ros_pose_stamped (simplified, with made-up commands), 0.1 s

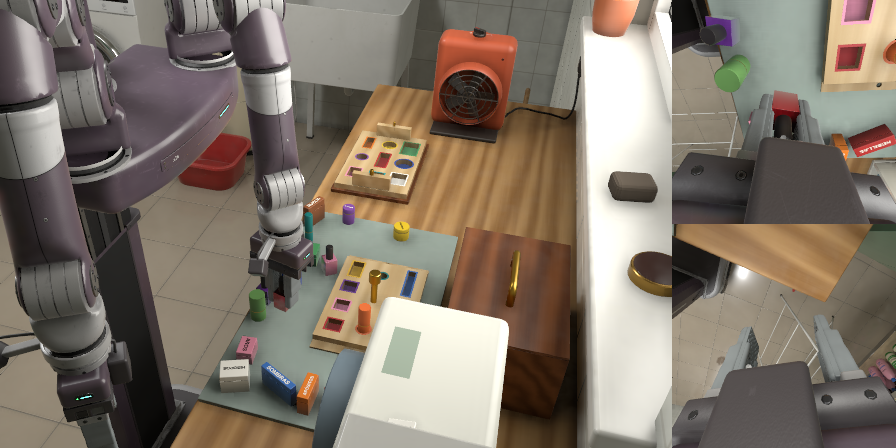R 233 -470 1062, 0 0 -100, 57 -82 0, 60. L 307 -80 950, -1 0 -100, 98 -22 -1, 24. Base. Camera 635 -853 1722, -23 77 -60, 95 30 1
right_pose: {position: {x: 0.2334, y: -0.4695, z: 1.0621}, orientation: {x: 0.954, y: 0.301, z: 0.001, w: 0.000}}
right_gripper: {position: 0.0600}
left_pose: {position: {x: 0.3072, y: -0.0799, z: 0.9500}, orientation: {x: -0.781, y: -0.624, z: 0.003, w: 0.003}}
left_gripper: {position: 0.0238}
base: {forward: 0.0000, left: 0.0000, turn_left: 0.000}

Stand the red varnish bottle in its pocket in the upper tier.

right_pose: {position: {x: 0.2343, y: -0.4697, z: 1.0618}, orientation: {x: 0.954, y: 0.301, z: 0.000, w: 0.000}}
left_pose: {position: {x: 0.3555, y: -0.0615, z: 0.9477}, orientation: {x: -0.742, y: -0.671, z: 0.000, w: 0.001}}
left_gripper: {position: 0.0005}
base: {forward: -0.0001, left: 0.0001, turn_left: 0.000}
